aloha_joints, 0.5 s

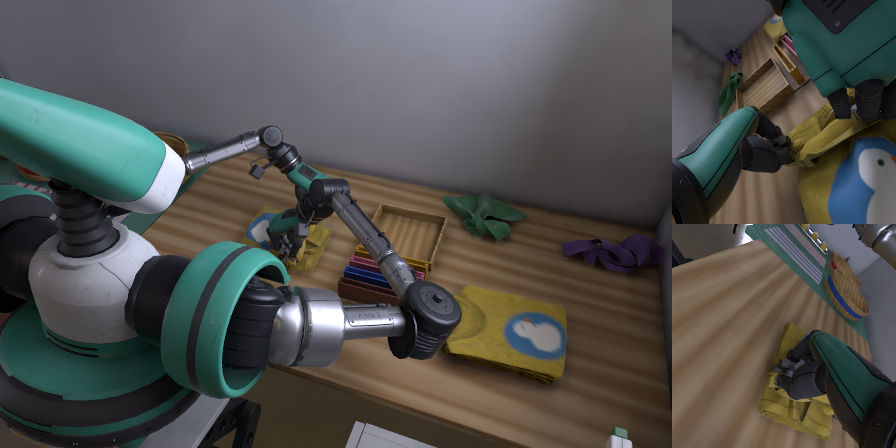R joints 60 47 -59 108 90 -70 -40, 432 -68 876, 0 0 -100, -1 100 0, 0, tips 14 39 124, 22 53 126, 2 50 125, -12 47 122, -27 49 109. L joints 77 7 -66 54 90 -70 -54, 575 -72 878, 0 -1 -100, 1 100 -1, 0, tips 16 -39 125, 22 -50 126, 5 -50 125, -12 -47 122, -27 -49 109. Torso joints 238. Base. Camera -298 -504 1680, 70 30 -65, 37 -93 -3
[1.340, 0.125, -1.147, 0.937, 1.578, -1.224, -0.939, 0.00, 0.016, -0.039, 0.125, 0.022, -0.050, 0.126, 0.005, -0.050, 0.125, -0.012, -0.047, 0.122, -0.027, -0.049, 0.109, 1.043, 0.815, -1.036, 1.892, 1.563, -1.215, -0.701, 0.00, 0.014, 0.039, 0.124, 0.022, 0.053, 0.126, 0.002, 0.050, 0.125, -0.012, 0.047, 0.122, -0.027, 0.049, 0.109, 0.238, 0.000, 0.000, 0.000]

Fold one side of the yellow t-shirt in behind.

[1.362, 0.202, -1.123, 1.034, 1.582, -1.271, -0.892, 0.00, 0.020, -0.076, 0.106, 0.018, -0.029, 0.116, 0.004, -0.041, 0.120, -0.012, -0.047, 0.122, -0.027, -0.049, 0.109, 1.100, 0.745, -1.037, 1.898, 1.545, -1.254, -0.609, 0.00, 0.020, 0.073, 0.106, 0.019, 0.030, 0.115, 0.005, 0.041, 0.120, -0.012, 0.047, 0.122, -0.028, 0.049, 0.109, 0.238, 0.000, 0.000, 0.000]
